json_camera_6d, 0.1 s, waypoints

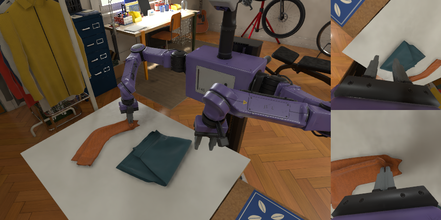R -197 58 1154, -1 81 59, 93 -20 30, 3. L 133 121 712, -8 72 69, -100 -8 -3, 40. Base. Camera 1567, -5 -80 -60
{"right": {"position": [-0.197, 0.058, 1.154], "rotation": [-0.363, -0.549, 0.752, 0.932, -0.204, 0.301], "gripper": 0.003}, "left": {"position": [0.133, 0.121, 0.712], "rotation": [-0.031, 0.690, -0.723, -0.997, -0.077, -0.030], "gripper": 0.040}, "base": [0.000, 0.000, 0.000]}

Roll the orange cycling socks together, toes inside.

{"right": {"position": [-0.199, 0.062, 1.155], "rotation": [-0.355, -0.550, 0.756, 0.932, -0.271, 0.241], "gripper": 0.000}, "left": {"position": [0.132, 0.122, 0.712], "rotation": [-0.036, 0.691, -0.722, -0.997, -0.078, -0.025], "gripper": 0.040}, "base": [0.000, 0.000, -0.001]}
